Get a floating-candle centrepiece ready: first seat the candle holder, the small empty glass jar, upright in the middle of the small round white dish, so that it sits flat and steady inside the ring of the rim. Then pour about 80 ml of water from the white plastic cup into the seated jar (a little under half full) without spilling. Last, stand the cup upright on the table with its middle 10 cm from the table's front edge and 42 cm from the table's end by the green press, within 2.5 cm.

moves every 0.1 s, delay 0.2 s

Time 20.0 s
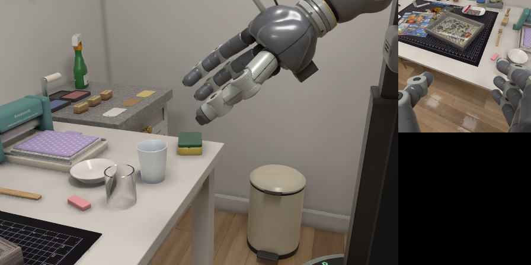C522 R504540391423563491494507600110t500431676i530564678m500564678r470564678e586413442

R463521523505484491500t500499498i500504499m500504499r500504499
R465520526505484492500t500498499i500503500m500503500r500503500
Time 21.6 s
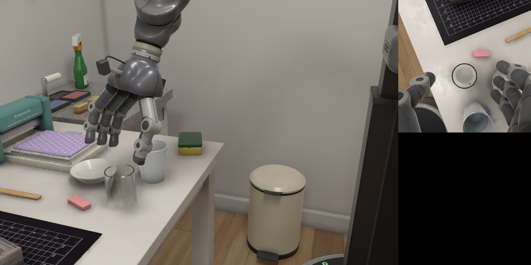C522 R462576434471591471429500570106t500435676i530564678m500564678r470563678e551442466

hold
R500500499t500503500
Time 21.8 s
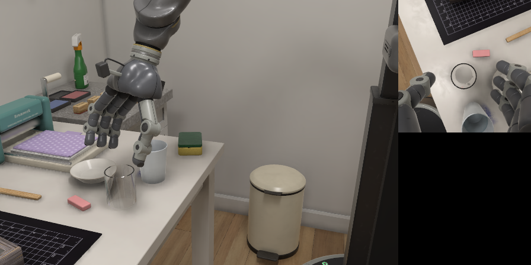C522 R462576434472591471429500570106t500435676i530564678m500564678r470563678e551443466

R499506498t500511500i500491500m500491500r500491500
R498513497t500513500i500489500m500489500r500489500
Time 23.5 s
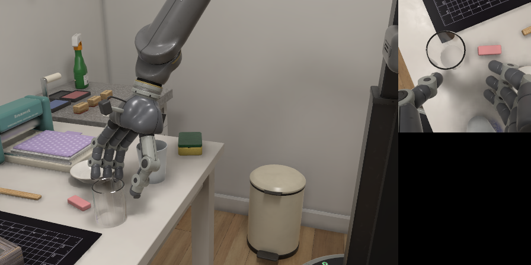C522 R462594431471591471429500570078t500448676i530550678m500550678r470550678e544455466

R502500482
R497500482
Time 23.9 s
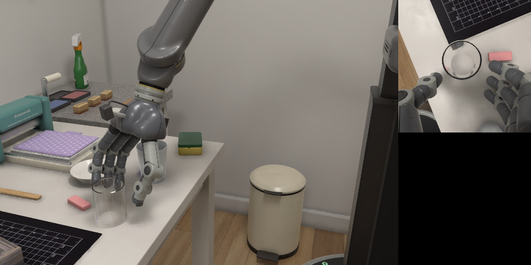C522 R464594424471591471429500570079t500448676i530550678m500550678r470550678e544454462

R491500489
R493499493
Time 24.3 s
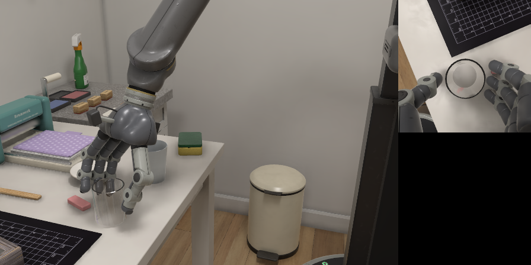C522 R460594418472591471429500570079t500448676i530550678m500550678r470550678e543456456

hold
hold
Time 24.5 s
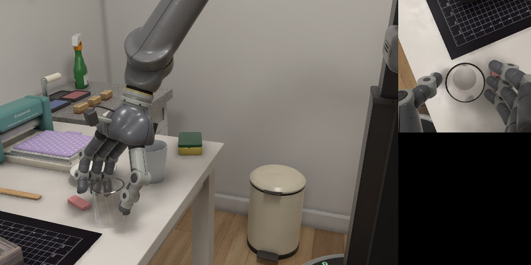C522 R459594417471591471429500570079t500448676i530550678m500550678r470550678e543457455

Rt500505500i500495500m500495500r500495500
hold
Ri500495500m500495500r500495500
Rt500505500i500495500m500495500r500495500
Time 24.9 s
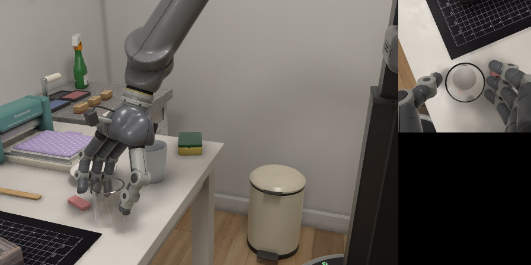C522 R459594418471591471429500570078t500448676i530550678m500550678r470550678e543457455

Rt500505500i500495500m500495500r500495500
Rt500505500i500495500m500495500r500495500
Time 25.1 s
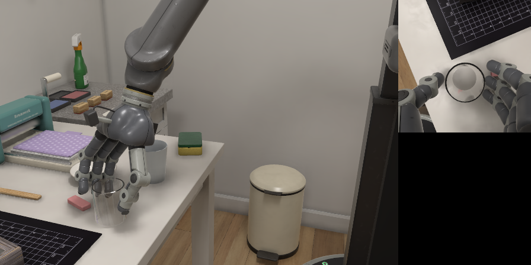C522 R459594418471591471429500570071t500451676i530546678m500546678r470546678e543457455

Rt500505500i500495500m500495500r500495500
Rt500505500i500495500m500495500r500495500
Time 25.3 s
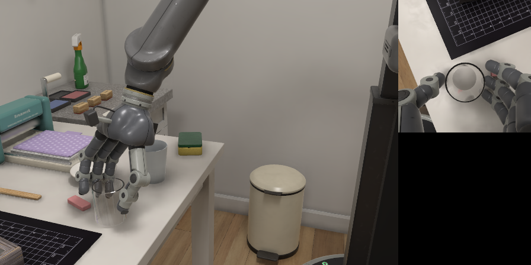C522 R459594418471591471429500570066t500454676i530543678m500543678r470543678e543457455

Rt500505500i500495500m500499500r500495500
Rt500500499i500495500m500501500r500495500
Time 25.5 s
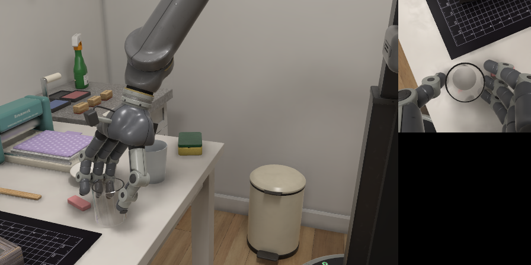C522 R459594418471591471429500570062t500456676i530541678m500541678r470541678e543457455

Ri500495500r500495500
Rt500499500i500495500r500495500
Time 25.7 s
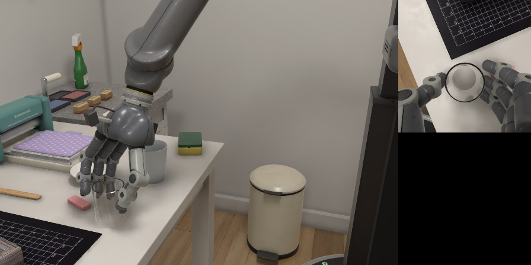C522 R459594418471591471429500570059t500458676i530538678m500540678r470538678e543457455

Ri500495500r500495500
Ri500495500r500495500
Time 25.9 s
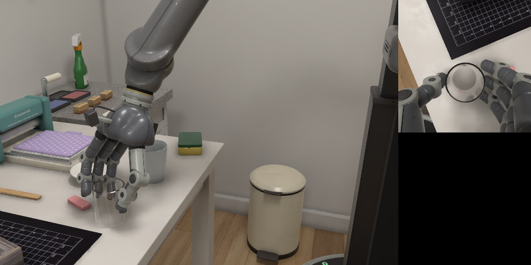C522 R459594418471591471429500570061t500458676i530535678m500541678r470535678e543457455

Ri500495500r500495500
Ri500495500r500495500
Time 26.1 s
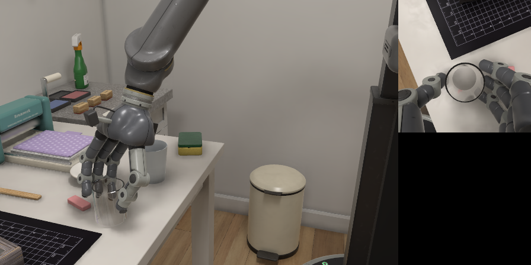C522 R459594418471591471429500570061t500457676i530532678m500541678r470532678e543457455

Ri500495500r500499500
Ri500495500r500501500
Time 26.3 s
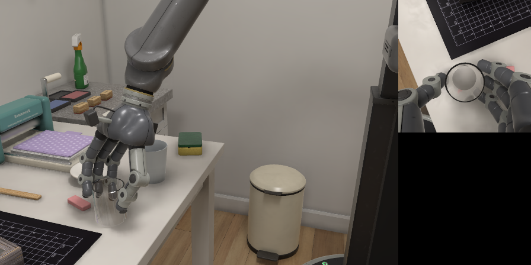C522 R459594418471591471429500570061t500457676i530530678m500541678r470530678e543457455

Rt500503500i500499500m500499500r500498500
Rt500507499i500498499m500497500r500496499
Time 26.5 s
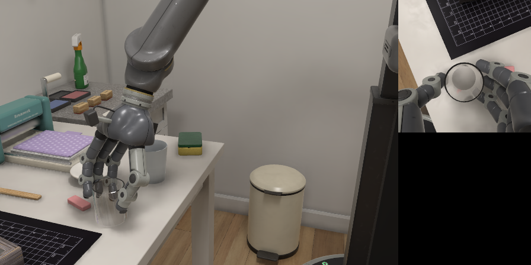C522 R459594418471591471429500570062t500456676i530527678m500541678r470529678e543457455

Rt500510498i500497498m500495499r500494498
Rt500510498i500496498
R500496501t500510498i500494499m500495499r500494499
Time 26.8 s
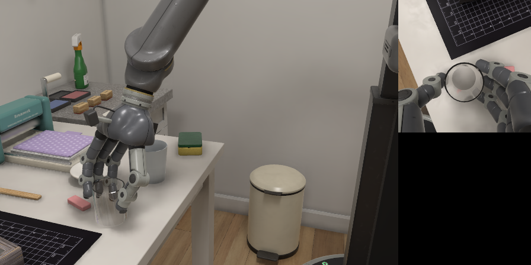C522 R459594418471591471429500570059t500458676i530527678m500540678r470528678e543457455

R499489503e504492495
R497482508500502500500
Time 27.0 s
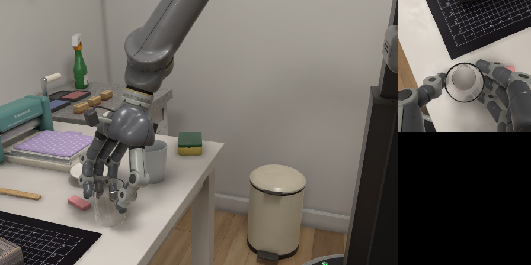C522 R459594418471591471429500570058t500458676i530527678m500540678r470528678e543457455

R494477513500505500500
R491478522500507500500
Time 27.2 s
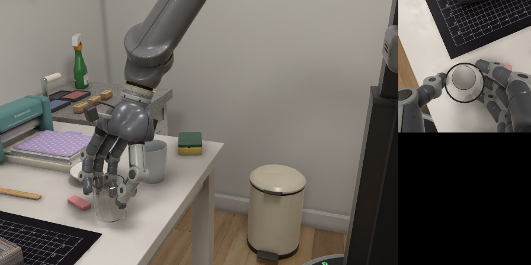C522 R459591419471591471429500571058t500458676i530527678m500539678r470528678e543455454

R487482531500509500500
R484489538500511500500
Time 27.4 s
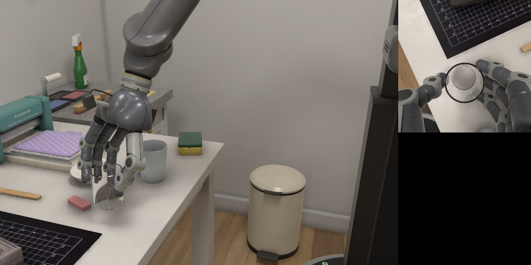C522 R457586422470591472432500574058t500458676i530527678m500539678r470528678e545452454

R481494541500512500500
R481499543500513500500
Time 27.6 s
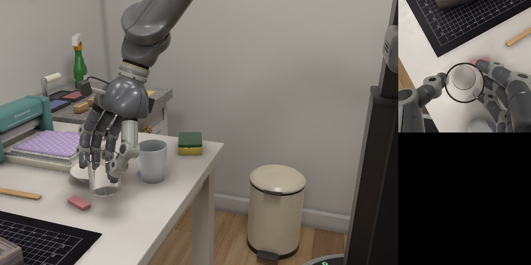C522 R454583430468591475438500579058t500458676i530527678m500539678r470528678e546450455

R482501543500513500500
R483503540500513500500
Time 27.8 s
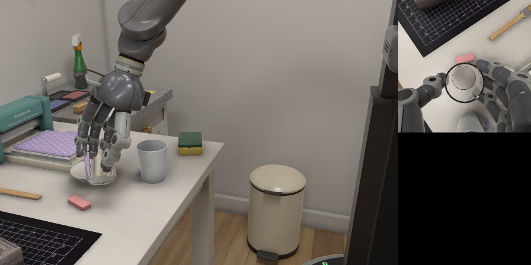C522 R450582439466591478446500584058t500458676i530527678m500539678r470528678e546450457

R484505537501512500500
R487507530501509501500
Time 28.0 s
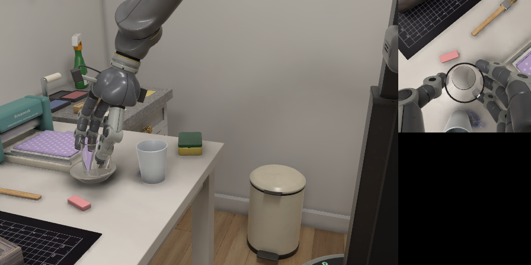C522 R446582449464591481455501589058t500458676i530527678m500539678r470528678e545452459

R491508521500506501500
R495505513500504501500
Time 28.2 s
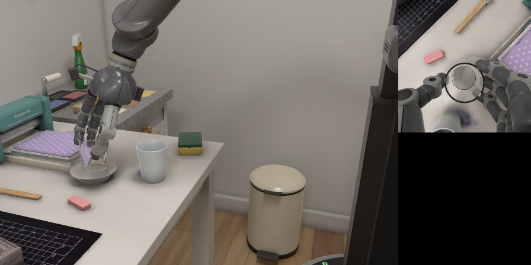C522 R442584456463591484462500593058t500458676i530527678m500539678r470528678e543455460

R499502505
R500500500
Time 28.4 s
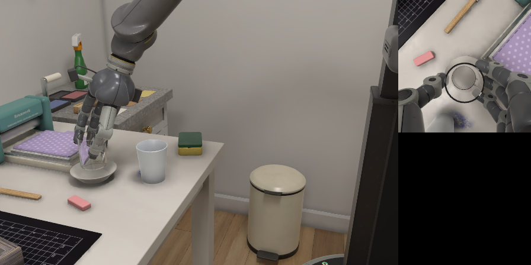C522 R441585461462591486466501594058t500458676i530527678m500539678r470528678e542458461

hold
hold
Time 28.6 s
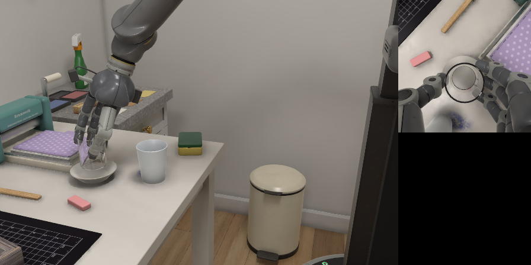C522 R440586461461591486467500594058t500458676i530527678m500539678r470528678e542459462

R500504499
R500508498501500499500
R500511498
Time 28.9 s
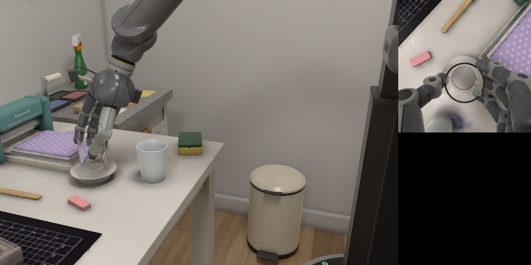C522 R440586461461591486467500594058t500458676i530527678m500539678r470528678e542459461

R499512498
R500510500
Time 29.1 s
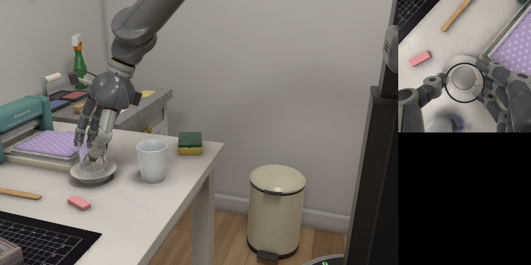C522 R440588461462591487467500594058t500458676i530527678m500539678r470528678e541460461

R500505500
hold
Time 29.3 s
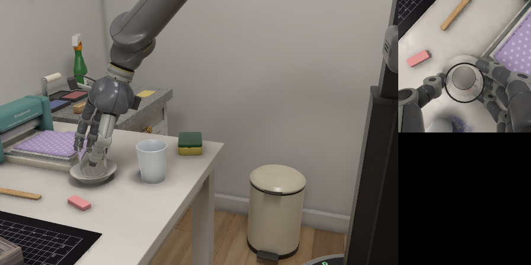C522 R440591460462592487467500594058t500458676i530527678m500539678r470528678e540462460

hold
Rt500507499i500496499m500497500r500496499
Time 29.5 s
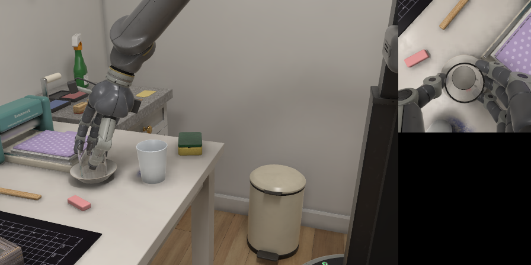C522 R440592460462592487467500594058t500458676i530527678m500539678r470528678e540463460

Rt500502500i500499500m500499500r500499500
Rt500499500i500501500m500501500r500501500
Rt500498500i500502500m500502500r500502500
